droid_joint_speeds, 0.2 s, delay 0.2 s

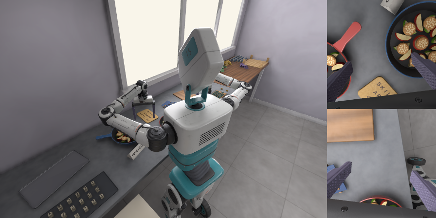R joints 87 80 -72 108 -86 104 126, 389 -423 1038, 1 0 -100, -99 13 -1, 128. L joints 91 30 -78 99 93 -103 -134, 450 112 1031, 0 1 -100, 39 92 0, 128. Torso joints 393. Base. Camera -372 480 1718, 69 -45 -57, -55 -84 0

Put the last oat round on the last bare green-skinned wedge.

done
